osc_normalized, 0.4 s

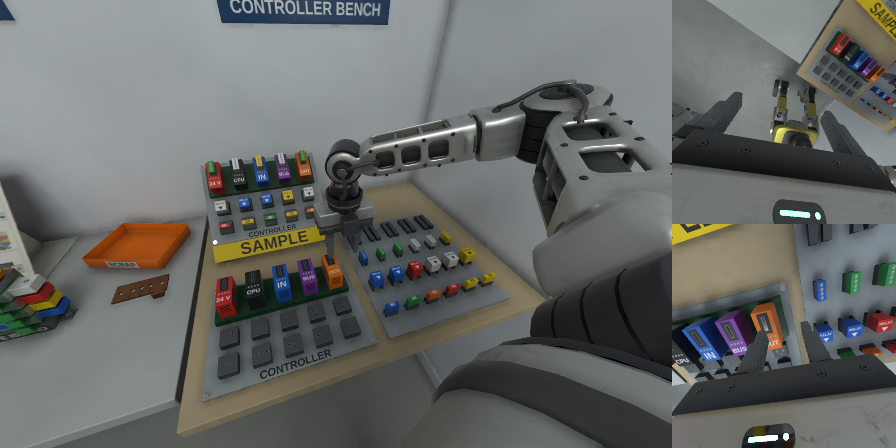R 414 -287 96, 1 0 -100, -31 -95 0, 46. L 365 175 472, 0 0 -100, 0 -100 0, 110. Base. Head -36 38. Camera 110 -50 474, 64 -46 -62, -58 -81 0

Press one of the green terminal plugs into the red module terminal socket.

[-0.042, -0.521, -0.029, 0.000, 0.000, 0.000, 0.45, 0.000, 0.000, 0.000, 0.000, 0.000, 0.000, -1.00, 0.000, 0.000, 0.000, 0.000, 0.000]
